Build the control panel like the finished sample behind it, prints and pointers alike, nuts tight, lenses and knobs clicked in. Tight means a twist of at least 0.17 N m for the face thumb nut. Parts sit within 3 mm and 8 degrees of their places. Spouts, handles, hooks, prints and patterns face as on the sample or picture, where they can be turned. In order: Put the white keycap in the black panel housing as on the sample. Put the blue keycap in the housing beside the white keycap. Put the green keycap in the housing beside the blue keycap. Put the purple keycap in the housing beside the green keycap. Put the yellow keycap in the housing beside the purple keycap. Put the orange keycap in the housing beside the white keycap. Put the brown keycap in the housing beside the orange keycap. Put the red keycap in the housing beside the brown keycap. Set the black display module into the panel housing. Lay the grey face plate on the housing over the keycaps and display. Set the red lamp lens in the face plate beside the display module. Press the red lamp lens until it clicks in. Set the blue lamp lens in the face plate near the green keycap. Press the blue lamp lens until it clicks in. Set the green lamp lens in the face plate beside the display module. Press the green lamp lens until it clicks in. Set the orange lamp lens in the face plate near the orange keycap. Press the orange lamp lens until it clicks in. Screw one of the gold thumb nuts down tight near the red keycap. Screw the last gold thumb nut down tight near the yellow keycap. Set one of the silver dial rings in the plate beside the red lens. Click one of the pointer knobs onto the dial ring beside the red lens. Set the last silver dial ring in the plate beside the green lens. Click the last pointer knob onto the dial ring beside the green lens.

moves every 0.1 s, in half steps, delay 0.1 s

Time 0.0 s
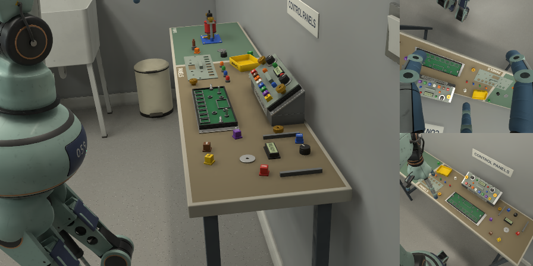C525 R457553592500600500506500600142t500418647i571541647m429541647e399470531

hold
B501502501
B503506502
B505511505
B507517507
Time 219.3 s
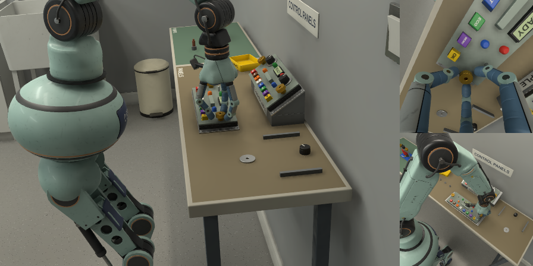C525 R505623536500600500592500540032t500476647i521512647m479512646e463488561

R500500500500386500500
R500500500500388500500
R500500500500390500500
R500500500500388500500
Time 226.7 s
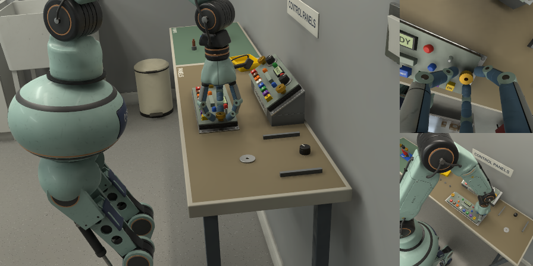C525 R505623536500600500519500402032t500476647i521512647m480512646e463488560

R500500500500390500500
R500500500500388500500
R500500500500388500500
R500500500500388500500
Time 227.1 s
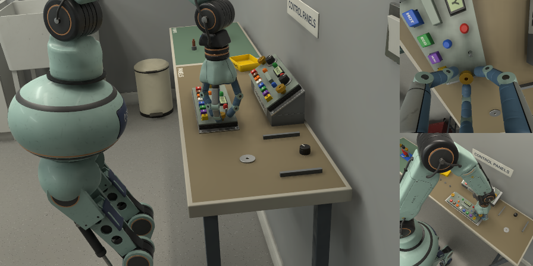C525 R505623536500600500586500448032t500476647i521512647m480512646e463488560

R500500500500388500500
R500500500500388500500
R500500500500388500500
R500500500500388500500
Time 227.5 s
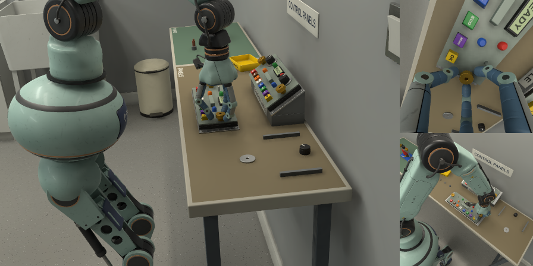C525 R505623536500600500596500530032t500476647i521512647m480512646e463488560

R500500500500388500500
R500500500500388500500
R500500500498390500500
R500500500498388500500
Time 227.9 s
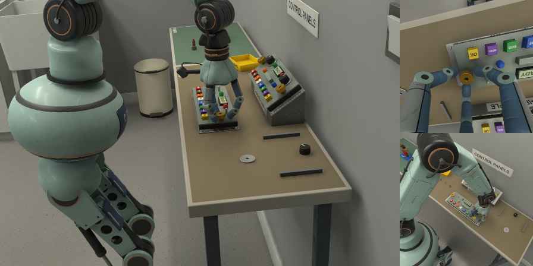C525 R505623536500600501542500591032t500476647i521512647m480512646e463488560

R500500500500386500500
R502500500500388500500
R500500500500390500500
R500500500500396500500
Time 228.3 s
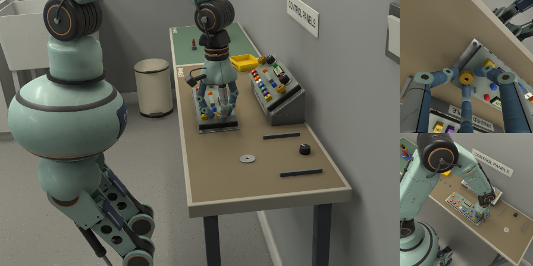C525 R505623536500600500460500592032t500476647i521512647m480512646e463488560

R500500500500434500500
hold
hold
R500500500500500500500
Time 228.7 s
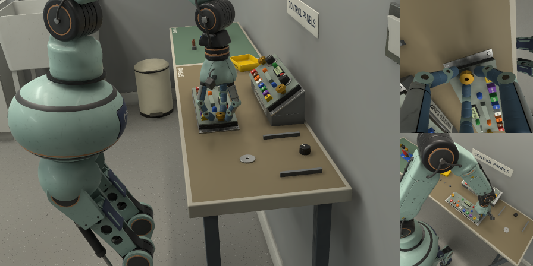C525 R505623536500600500428500569032t500476647i521512647m480512646e464489560

hold
Rt500505500i495497500m504498500
R500500500500502500500
R500500500500504500500t500505500i495497500m504497500
R500500500500510500500t500505500i495497500m504497500
R500500500500520500500t500505500i499500500m504497500
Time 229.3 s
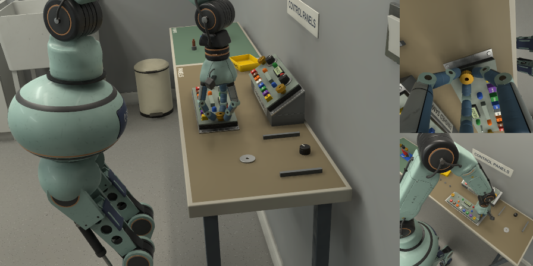C525 R505623536500600500429499571023t500481647i517510647m483510646e464489560

R500500500500540500500t500500499m502499500
R500502502500562500500t500506497i490495495m507496496
R500502502500582500500t500511494i483491491m513492492
R500500500500596500500t500512495i482492491m513491492
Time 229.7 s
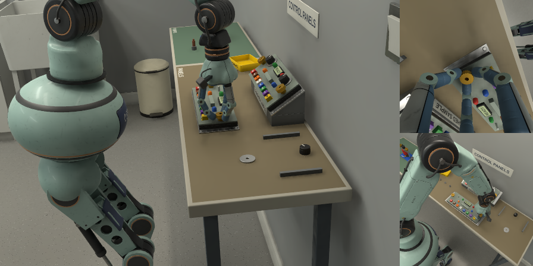C525 R505623536500600500459500591020t500482646i517508647m485509646e464489560

R500500500500602500500t500513494i481492490m514490492
R500498500500602500500t500514493i480491489m516489490
R500498500500604500500t500516492i478491487m518488488
R502500500500602500500
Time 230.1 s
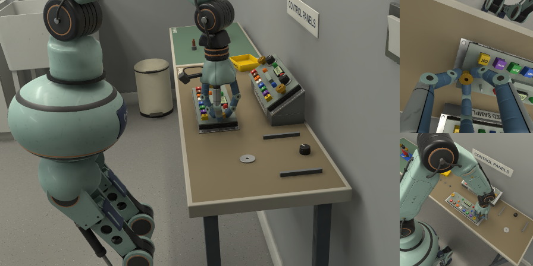C525 R505623536500600500532500595018t500483646i515507646m485509646e464488560

R502498500500604500500
R500498500500602500500i479491488
R500498500500604500500
R500498500500604500500
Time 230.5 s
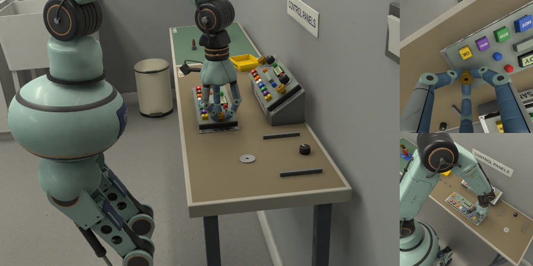C525 R505623536499600500589500545018t500483646i515507646m485509646e464489560

R500498500500602500500
R500498500500604498500
R500498500500602498500
R500498500500602500500
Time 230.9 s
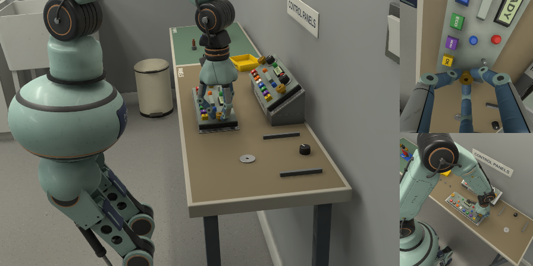C525 R505623536500600500595500470018t500483646i515507646m485509646e464488560

R500498500500604500500
R500498500500604500500
R500498500500604500500
R500498500500600500500t500510495i484496492m512490492
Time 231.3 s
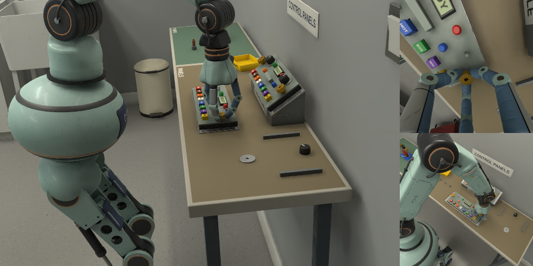C525 R505623536499600500547500412018t500483646i515507646m485509646e464489560

R500498500500586500500
R500498500500570500500i483497492
R500498500500562498500t500512494i480496490m513487491
R500498500500558498500t500514493i478495489m514484489
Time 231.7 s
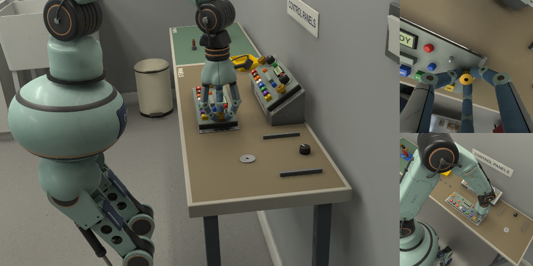C525 R505623536499600500488500401018t500483646i516507646m487511646e464489560

R500498500500544500500t500515493i477493488m515482489
R500498500500530500500
R500498500500522500500i477494488m513481489
R500500500500496500500m513480489
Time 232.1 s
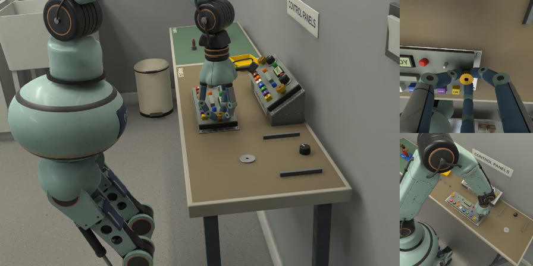C525 R505623536500600501459500409018t500483646i515507646m488512646e464489560

hold
Rt500516492i477495488m512479489
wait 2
Rt500512494i484494491m512487491
Rt500504499i494498498m503494498
Rt500499500i501500500m499500500
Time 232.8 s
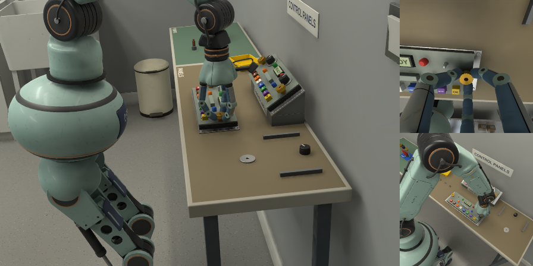C525 R505623536500600501463500407018t500483646i515508646m488512646e464489560

R500498500t500497500i502502500m497501500
R500488500t500495500i504503500m495502500
R500478500500500502500t500493500i506505500m492501500
R500472502t500495500i505503500m493500500
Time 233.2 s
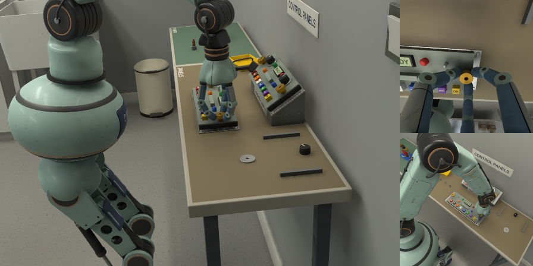C525 R505621536500600500463500407026t500478647i518510647m484513646e462487561

R500474502t500498500i502502500
R500482500
hold
hold
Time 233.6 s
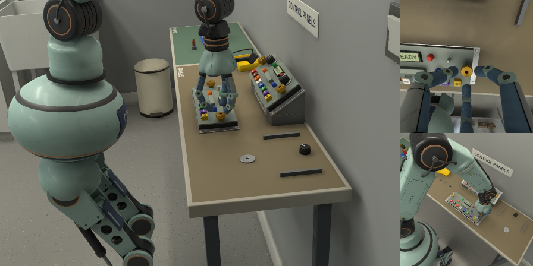C525 R505617536499600500463500407034t500475647i522512647m478513646e460486562

hold
Rt500497501i503502501m498501502
Rt500483504i514508504m486508505
Rt500467505i532518505m469518505
Rt500453500i542524500m458524500
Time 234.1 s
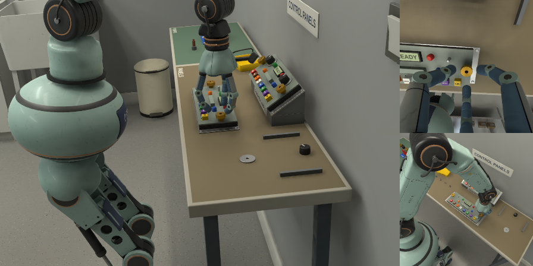C525 R505617536499600500463500407065t500459651i535520651m465521651e460486562

Rt500458496i536521496m464520496
hold
Rm490505496
hold
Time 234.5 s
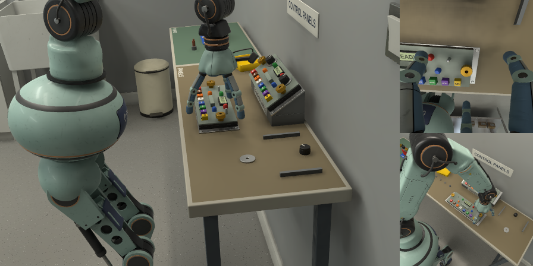C525 R505617536499600500463500407142t500418647i569540647m431540648e460486562

hold
R501490496t500513500i491495500m510495500
R502480490m511494500
R506476479498502498500t500511499i491495499m510495500
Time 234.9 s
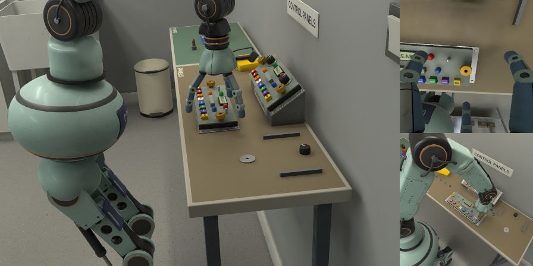C525 R505615535499600500463500407129t500428648i563536648m437536647e459485562

R511480463t500507499i492496499m509495499
R514488450500502500500t500506499i492495499m509494499
R516496440t500505500i491494500m510494500
R517500434500504500500t500506500i490494500m511494500
